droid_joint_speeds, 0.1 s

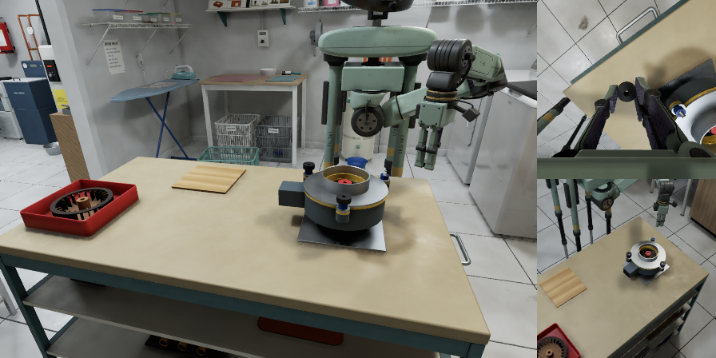R joints -87 112 66 114 59 101 -92, 579 149 148, 0 0 -100, 84 -54 0, 27. Torso joints 620. Base. Camera 1412 -30 456, -87 -26 -42, -27 96 -3

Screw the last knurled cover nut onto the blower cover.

[0.48, 0.17, 0.10, -0.13, -0.06, -0.14, -1.60, 0.86, 0.004, 0.000, 0.000, 0.00]
